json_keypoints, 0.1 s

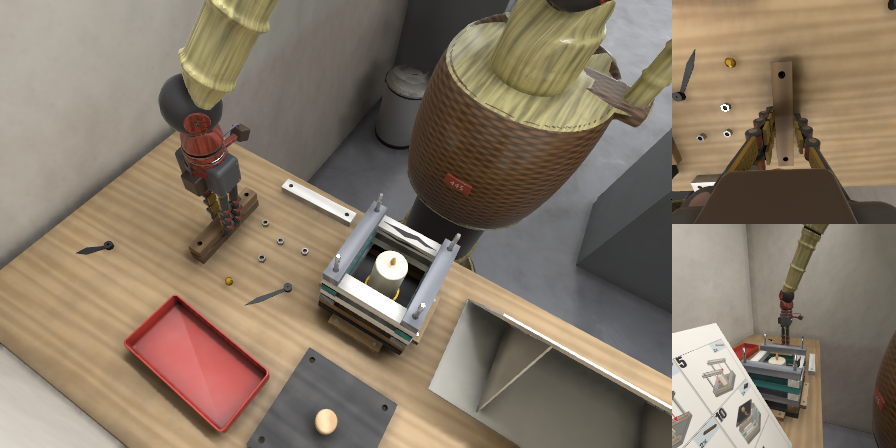R 568 -327 44, -1 0 -100, 11 -99 0, 27. Base. Camera 813 66 695, -48 -27 -83, -60 80 8
{"arm": {"points": [568.8, -326.2, 163.9, 565.4, -303.2, 43.9, 570.4, -350.0, 44.0]}, "base": [0.0, 0.0, 0.000]}

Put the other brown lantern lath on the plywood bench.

{"arm": {"points": [568.7, -325.4, 162.1, 564.4, -293.8, 42.0, 571.3, -357.7, 42.2]}}
